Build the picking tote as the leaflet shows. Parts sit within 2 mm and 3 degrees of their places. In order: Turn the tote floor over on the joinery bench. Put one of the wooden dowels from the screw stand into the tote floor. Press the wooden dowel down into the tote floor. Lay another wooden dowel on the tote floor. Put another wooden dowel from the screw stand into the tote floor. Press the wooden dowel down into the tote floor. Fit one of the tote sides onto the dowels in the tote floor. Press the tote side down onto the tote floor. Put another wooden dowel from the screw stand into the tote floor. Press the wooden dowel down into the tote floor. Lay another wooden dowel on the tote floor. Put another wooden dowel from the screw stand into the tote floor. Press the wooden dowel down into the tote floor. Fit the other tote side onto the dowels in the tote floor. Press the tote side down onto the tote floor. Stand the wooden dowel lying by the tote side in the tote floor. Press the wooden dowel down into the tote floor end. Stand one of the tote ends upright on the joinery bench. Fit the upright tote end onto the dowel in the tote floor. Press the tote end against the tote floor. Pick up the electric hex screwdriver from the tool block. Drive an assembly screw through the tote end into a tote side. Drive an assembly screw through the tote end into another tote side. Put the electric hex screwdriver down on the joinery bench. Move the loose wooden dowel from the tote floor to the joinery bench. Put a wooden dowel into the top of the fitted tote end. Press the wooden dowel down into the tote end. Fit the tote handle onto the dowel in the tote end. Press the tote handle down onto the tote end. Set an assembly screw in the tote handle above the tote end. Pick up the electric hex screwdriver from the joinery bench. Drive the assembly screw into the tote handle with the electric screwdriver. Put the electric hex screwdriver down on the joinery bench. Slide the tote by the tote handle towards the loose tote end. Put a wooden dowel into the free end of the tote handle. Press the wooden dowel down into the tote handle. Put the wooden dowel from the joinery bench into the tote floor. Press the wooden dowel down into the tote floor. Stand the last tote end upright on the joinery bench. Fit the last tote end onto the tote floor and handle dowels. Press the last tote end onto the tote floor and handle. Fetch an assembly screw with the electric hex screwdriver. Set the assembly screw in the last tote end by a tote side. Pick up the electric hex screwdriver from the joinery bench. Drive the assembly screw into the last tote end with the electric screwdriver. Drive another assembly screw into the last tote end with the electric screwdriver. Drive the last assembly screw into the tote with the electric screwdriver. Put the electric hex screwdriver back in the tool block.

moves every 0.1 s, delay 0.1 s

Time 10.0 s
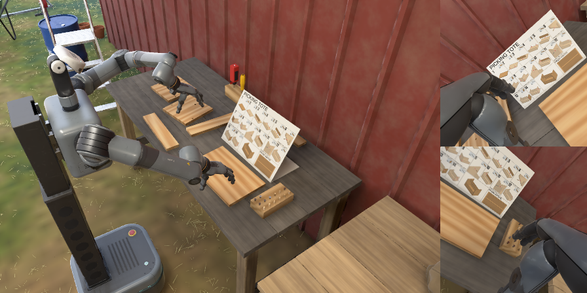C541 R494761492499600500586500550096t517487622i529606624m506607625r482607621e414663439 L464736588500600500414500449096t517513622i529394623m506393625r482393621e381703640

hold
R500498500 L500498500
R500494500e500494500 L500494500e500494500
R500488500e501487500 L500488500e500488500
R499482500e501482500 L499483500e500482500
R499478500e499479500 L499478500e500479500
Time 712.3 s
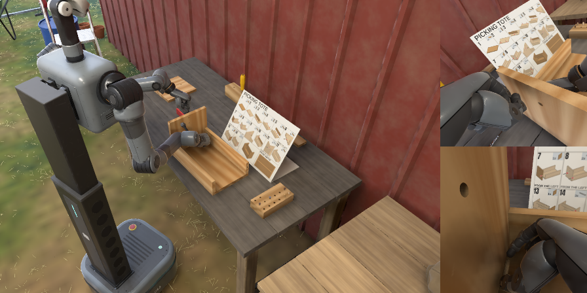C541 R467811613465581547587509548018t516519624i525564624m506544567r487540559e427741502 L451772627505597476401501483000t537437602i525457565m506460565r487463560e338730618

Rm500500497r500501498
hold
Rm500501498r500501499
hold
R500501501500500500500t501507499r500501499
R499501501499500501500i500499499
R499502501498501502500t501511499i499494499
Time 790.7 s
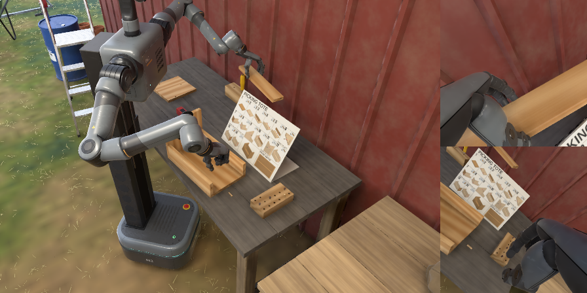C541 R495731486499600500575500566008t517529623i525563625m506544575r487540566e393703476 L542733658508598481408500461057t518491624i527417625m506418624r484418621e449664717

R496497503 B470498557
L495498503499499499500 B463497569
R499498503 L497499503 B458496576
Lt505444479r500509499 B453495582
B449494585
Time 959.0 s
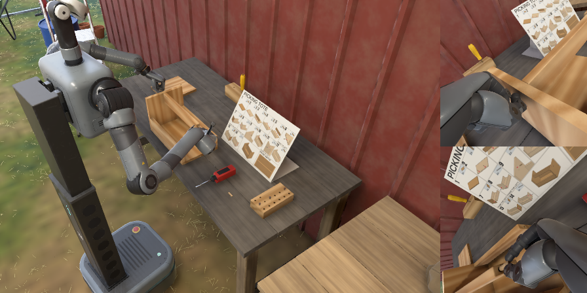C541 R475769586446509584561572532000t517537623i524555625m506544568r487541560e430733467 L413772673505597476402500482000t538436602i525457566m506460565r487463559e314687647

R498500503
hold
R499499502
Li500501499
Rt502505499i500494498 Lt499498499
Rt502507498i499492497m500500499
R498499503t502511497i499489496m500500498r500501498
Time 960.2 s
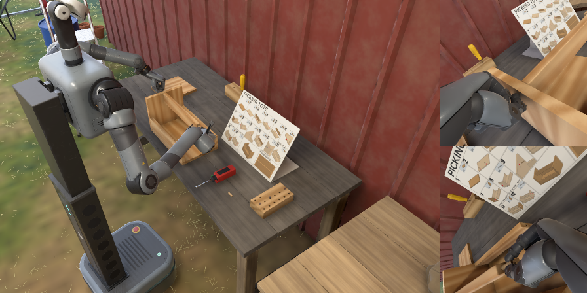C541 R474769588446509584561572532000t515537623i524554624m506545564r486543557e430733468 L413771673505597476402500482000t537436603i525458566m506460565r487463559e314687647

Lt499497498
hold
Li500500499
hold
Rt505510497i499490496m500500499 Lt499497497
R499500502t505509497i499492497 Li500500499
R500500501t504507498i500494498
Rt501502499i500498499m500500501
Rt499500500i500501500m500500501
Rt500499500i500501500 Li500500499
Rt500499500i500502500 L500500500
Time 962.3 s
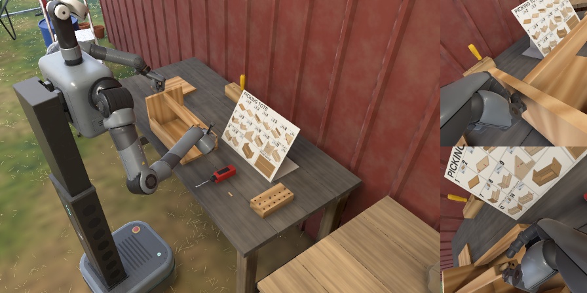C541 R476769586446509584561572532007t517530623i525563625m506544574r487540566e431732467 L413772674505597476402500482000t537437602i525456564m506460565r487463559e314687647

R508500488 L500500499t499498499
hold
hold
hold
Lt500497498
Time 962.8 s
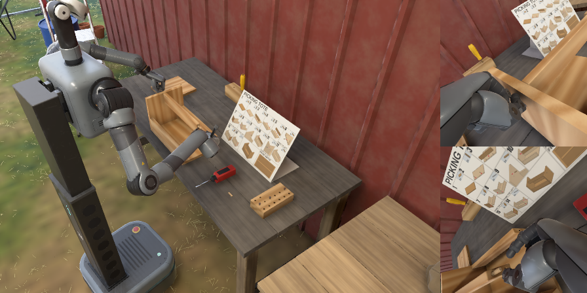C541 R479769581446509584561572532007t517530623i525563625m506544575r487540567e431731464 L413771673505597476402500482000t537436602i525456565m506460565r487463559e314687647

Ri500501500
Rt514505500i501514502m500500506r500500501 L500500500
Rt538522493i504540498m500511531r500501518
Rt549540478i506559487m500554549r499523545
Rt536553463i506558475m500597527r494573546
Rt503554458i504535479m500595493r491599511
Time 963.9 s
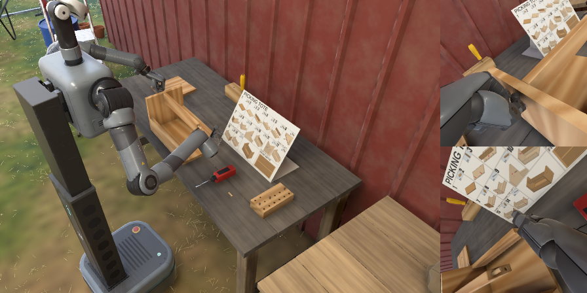C541 R479769581446509584561572532028t560602575i533641598m506652603r478642599e431731464 L413772673505597476402500482000t537436602i525456564m506460565r487463559e314687647

R492502528495511491500
R489501534494513489500
R488500535494514489500
R489500536494515489500e455519546 Lt500498498
R490501533495514490500e463512542 Lt500499499
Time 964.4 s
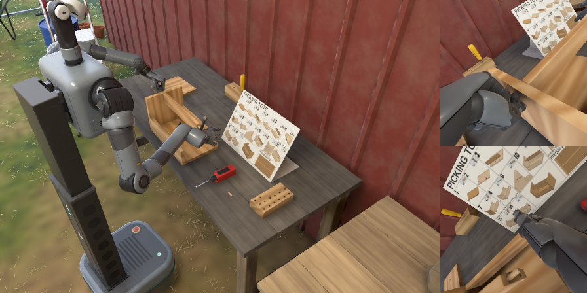C541 R476770595464523591576564514029t558603574i533643596m506653602r478645597e419738476 L413772673505597476402500482000t537435601i525456564m506460565r487463559e314687647

R493499521497508494500e479505526 Li500500499
R497499508499503498500e492501510 Lt500501500
hold
Lt500501500
hold
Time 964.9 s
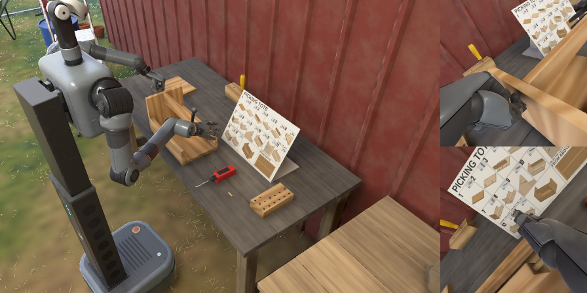C541 R473771604479531593582557500028t558603574i533643596m506653602r478645597e409742488 L413772674505597476402500482000t537437601i525456564m506460565r487463559e314687647

hold
R498500503
R496500505e504500500 L499500499499500500500
R496500506e506500499 Lt500499500
R496501507e505500500 L501500500
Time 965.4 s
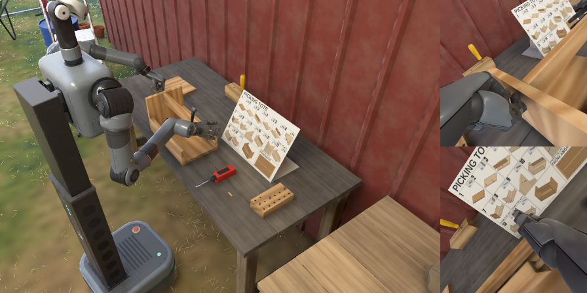C541 R473771605479530593582557500028t558603574i533643596m506653602r478645597e409742488 L413772673505597476402500482000t537437601i525456564m506460565r487463559e314687647

R495501508e504500501 L503500497i500501500
R494500508e504501501 L504500494t499498500
R494499507e503501502 L506500491i500501500
R494499509e503501503 L507501489i500501500
R493499512e502500506 L509502487t501497499
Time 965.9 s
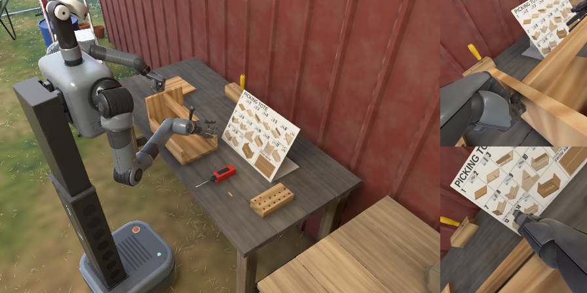C541 R471771608479531593582557500028t558603574i533643596m506653602r478645597e412742487 L413771672505597476402500482000t536438603i525457564m506460565r487463559e314687647

R491499514e500501508 L511503485t502496498i500501500
R490499516e498502509 L513503483
R489499518e497502511 L513504481t505495498
R501501500500500500500e498500500 L500501502500500500500
Lt507493497
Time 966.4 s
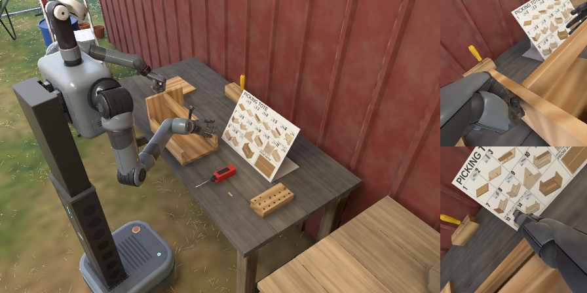C541 R469771609478531593582557501028t558603574i533643596m506653602r478645597e416741486 L415771671506597476402501480000t532440604i525457564m506460565r487463559e314687647

R502501502 Lt504492495
Lt501495496
Lt500495496
R501499498 L500499499500501501500t500495496
R504496492500502500500e503498492 L496498505500502501500
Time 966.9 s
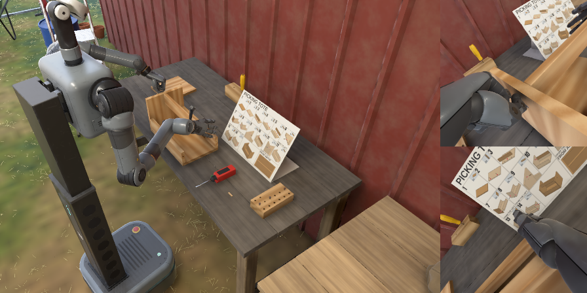C541 R470771609478531593582557501028t558603574i533643596m506653602r478645597e415742486 L414771672506597476402501480000t538437603i525457564m506460565r487463559e314687647

R508492485 L490495512500502501500t500494496
R512491480 L485492518t499497498
R513492480 L486492518t499499499
R508495488 L492495511
R502498498 Lt499499499
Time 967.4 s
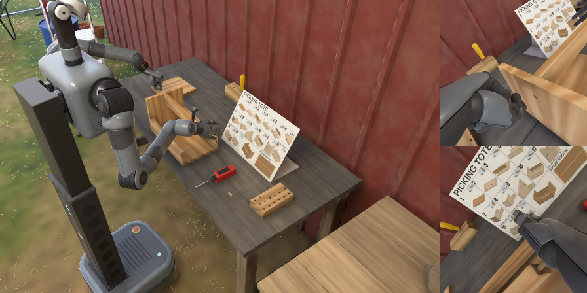C541 R475768601480531593582557499028t558603574i533643596m506653602r478645597e418740479 L409768678504597476402500482000t538436603i525457564m506460565r487463559e313685647

hold
R500500500
R498502502 L502502496
R492507509 L508507487
R487510515 L512510480
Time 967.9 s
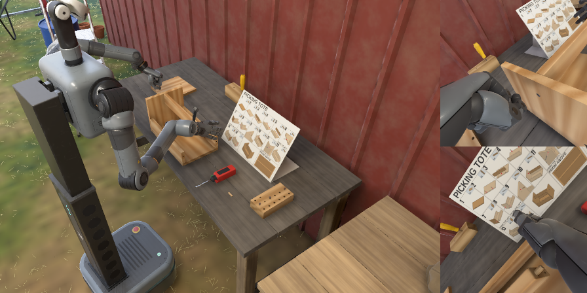C541 R475768601479531593582557499028t558603574i533643596m506653602r478645597e419740479 L409768679504597476402500482000t538437603i525457564m506460565r487463559e313685647

R488507515 L511507483
R492503512e496502509 L508503488
R494500509e502501504 L506501491
R495500506e504500502 L505500492
R496500506e504500502 L505500491
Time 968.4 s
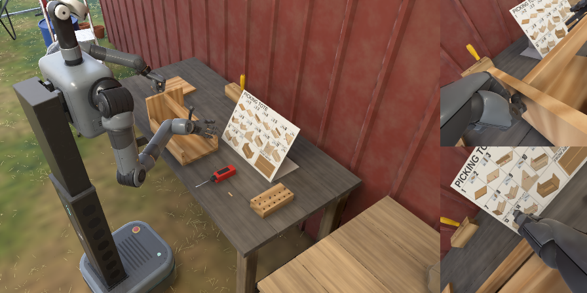C541 R470771608479531593582557499028t558603574i533643596m506653602r478645597e416741485 L413771671504597476402500482000t537438603i525457564m506460565r487463559e314687647

R495499507e502501503 L507500490t500497498
R492498509e498502507 L508501487t501496497
R491498513e495502510 L509501485t502495497
R489498516e496502511 L511502483t503495497
R488498517e495503512 L512503482
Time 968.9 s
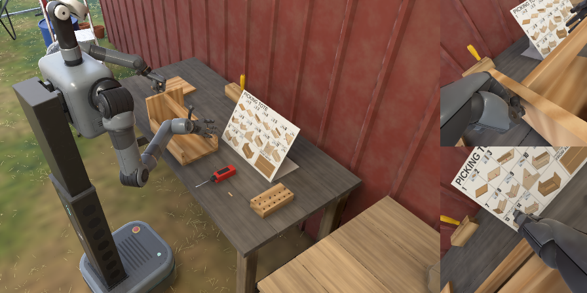C541 R469771609479531593582557500028t558603574i533643596m506653602r478645597e419741484 L414771670504597477402500481000t533440604i525457564m506460565r487463559e314687647

R501500500500500500500e498500501 L500501501500500500500t505492496
Re495500502 Lt507490495
L500501500t506490494
R499500501 Lt504491493
Lt504491493
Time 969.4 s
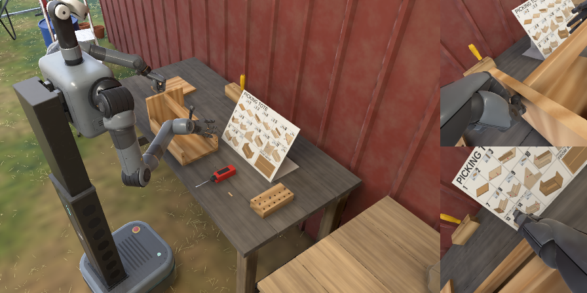C541 R470771609477531592582557501028t558603574i533643596m506653602r478645597e420740484 L414771671505597476402500480000t536438604i525457564m506460565r487463559e314686647

R500499499 L502499497t503491493
R503497494500502500500 L498496502499502500500
R506494487 L493494508499503500500t501492493
R511491480 L488491516t501494494
R514490479501501499500 L486491519t497500500
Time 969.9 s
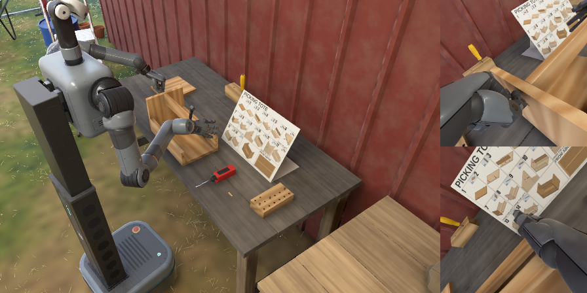C541 R471770606479531593582557500028t558603574i533643596m506653602r478645597e419740482 L413770673504597476402500482000t540433600i525457564m506460565r487463559e314686647

R509494487 L491494512t497502501
R503498496500500500500 Lt497502502
Lt499502501
Lt498501501
R500500500
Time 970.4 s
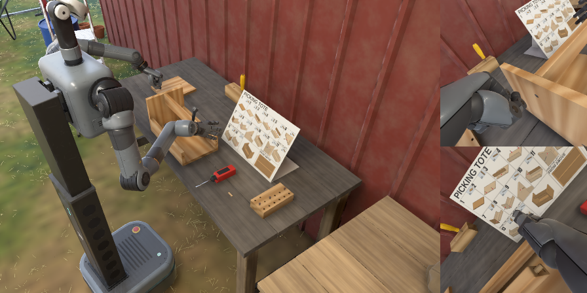C541 R475767600480531593582557499028t558603574i533643596m506653602r478645597e421739477 L409768678504597476402499483000t539435601i525458564m506460565r487463559e313685647

hold
L500500500
R499500501
hold
hold
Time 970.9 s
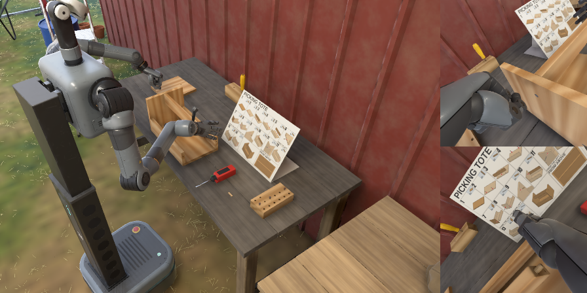C541 R475767601480530593582557499028t558603574i533643596m506653602r478645597e421739477 L409768678504597476402499483000t538436602i525458564m506460565r487463559e313685647

hold
R508501485494497496500e516493485 L501519498
R515502470488494493500 L502539497
R517502465485492492500 L503546496
R517502466485492492500 L504545497501500499500
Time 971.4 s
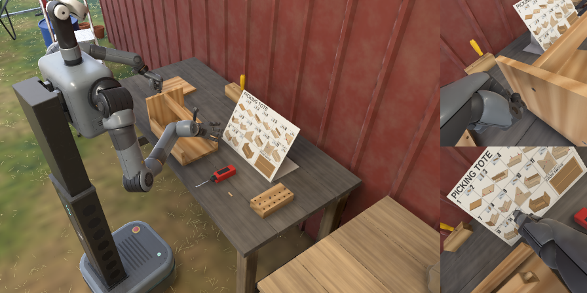C541 R478768594478540589586552498028t558603574i533643596m506653602r478644597e427736472 L409776678504597476402499483000t538436602i525458564m506460565r487463559e315690647

R517502466486492491500 L503546496
R516502466486492491500e524476475 L502545496e520526493
R515502466485492492500e523474477 L502545497e522526491
R516502466485493492500e520475480 L503544497501501500500e525528488
R517503466485493491500e517475482 L503545497e529529485
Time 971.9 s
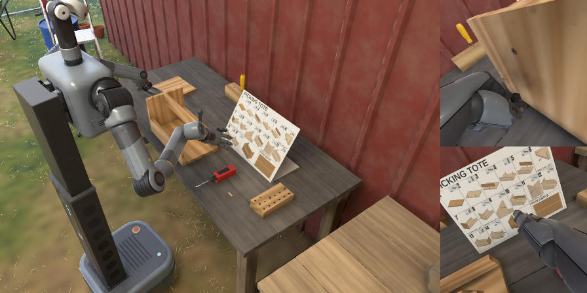C541 R487770575475566571593537499028t558603574i533643596m506653602r478644597e440724458 L411801676504597476402500483000t538436602i525458564m506460565r487463559e325705643

R516503467486492491500e515475483 L503541497e531525485
R516503467486492492500e514475485 L501526498
R515503467485493492500e512475486
R515502467485493491500
R515502467486492491500
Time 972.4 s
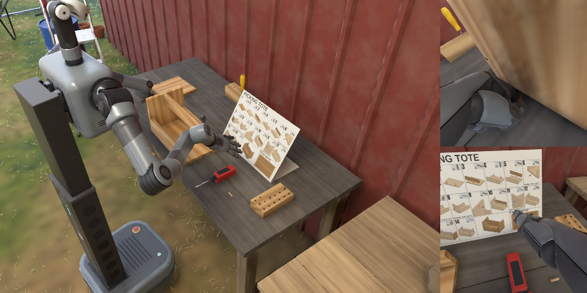C541 R496773556479586546598521505028t558603574i533643596m506653602r478644597e448710449 L412818675504597476401500484000t538436602i525458564m506460565r487463559e337715637

R515503467486492492500 L500500500
R515504467485493492500
R515504467485493491500
R515504467486493491500e506479493
R515504467486492492500
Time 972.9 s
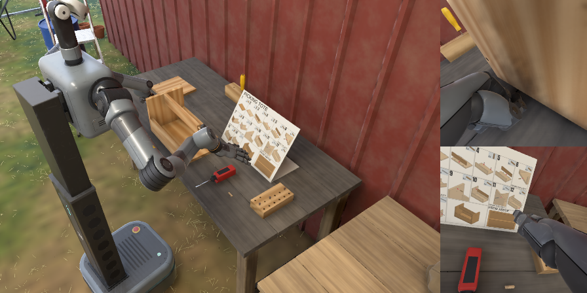C541 R505775536490598518599507515028t558603574i533643596m506653602r478644597e451698444 L412818675504597477401500483000t538436602i525458564m506460565r487463559e337715637

R513504469486493492500
R508502481491496495500
hold
hold
R500500501 Lt499500500
